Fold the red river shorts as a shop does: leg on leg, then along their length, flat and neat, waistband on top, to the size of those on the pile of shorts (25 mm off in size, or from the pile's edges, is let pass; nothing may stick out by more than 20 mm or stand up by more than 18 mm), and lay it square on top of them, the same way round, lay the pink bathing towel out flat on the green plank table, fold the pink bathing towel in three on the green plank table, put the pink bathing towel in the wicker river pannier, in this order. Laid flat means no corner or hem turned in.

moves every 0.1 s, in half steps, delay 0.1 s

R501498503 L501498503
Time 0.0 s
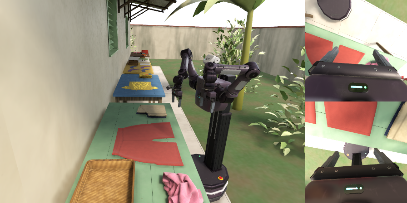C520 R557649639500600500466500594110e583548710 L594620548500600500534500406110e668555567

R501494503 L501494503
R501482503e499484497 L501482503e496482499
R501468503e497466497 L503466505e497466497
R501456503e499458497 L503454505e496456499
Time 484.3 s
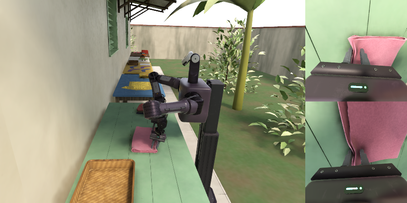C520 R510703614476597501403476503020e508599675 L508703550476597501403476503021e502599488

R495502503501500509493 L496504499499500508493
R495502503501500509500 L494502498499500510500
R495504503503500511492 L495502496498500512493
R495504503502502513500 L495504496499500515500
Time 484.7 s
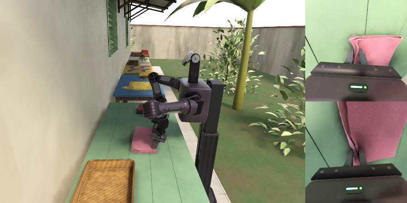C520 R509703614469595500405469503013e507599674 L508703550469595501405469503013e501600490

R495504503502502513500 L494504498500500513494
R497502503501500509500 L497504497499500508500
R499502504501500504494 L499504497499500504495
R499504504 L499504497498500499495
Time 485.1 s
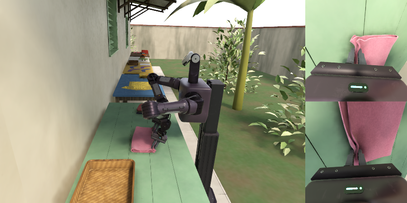C520 R509702614461592501408461503011e505601671 L507703550461592502408461503009e500601493

R499504504503500499495
R499504504503500499495
R499504504500500500495
hold
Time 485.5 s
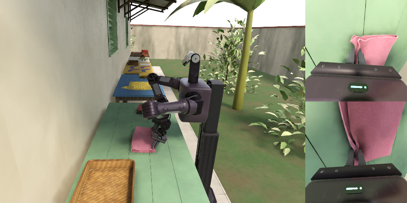C520 R509702614461592501408461503010e505601671 L507703550462592502408462503009e500601493

hold
hold
hold
R499506502503502499500
hold
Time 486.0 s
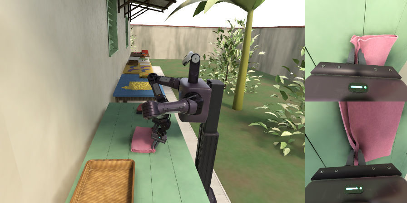C520 R509702614461592500408461503010e506601672 L507703550462592502408462503009e500601493

hold
hold
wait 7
R497496503 L495496496
R492486504 L490486497
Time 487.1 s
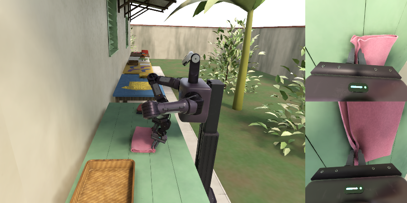C520 R509702614461592501408461503010e505601671 L507702550462592502408462503009e500601493

R484474503e508470509 L486472498497498501500
R480460504 L482460498
R479450501501500503500 L479452501499500502500e511460485
R477446501 L477448501e516454482
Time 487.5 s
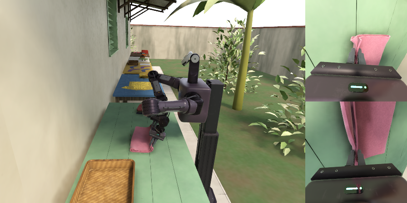C520 R505695615462592501408462503009e507595673 L503695550462592501408462503008e501597491

R474448502 L472448501
R470450501 L470450501499500502500
R466450501499500502500 L468450500
R466452501 L466452501501500503500
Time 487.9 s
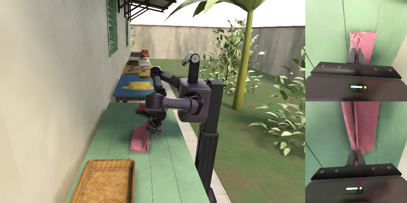C520 R498684615461592501408461503008e511587677 L496684550461592501408461503008e505588487

R464454501501500503500 L464454501
R463454503 L462454500499500504500
R463454503501500504500 L462454500e515470494
R463454503e516474507 L463454503e520456498
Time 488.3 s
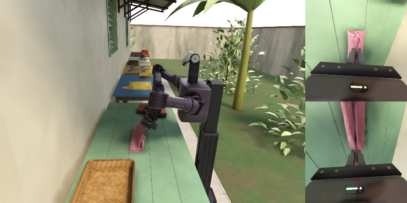C520 R489673615460591501409460503008e516582681 L487674550459591501409459503008e509582483

R464454501e520458498 L465452503501500503500e520460498
R466452501e520460498 L468452502
R468450500501500503500e516474501 L469452498
R471450499e512482502 L469450498499500502500
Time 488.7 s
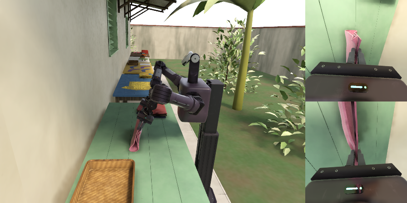C520 R481663616459591501409458503008e520574682 L479663551459591502409459503008e514574482

R472450501e512482502 L472448501e514474502
R474448502e518472497 L474448502e518462508
R474446502e520464492 L474448502e516466507
R476446503e517470493 L475446500e513476504
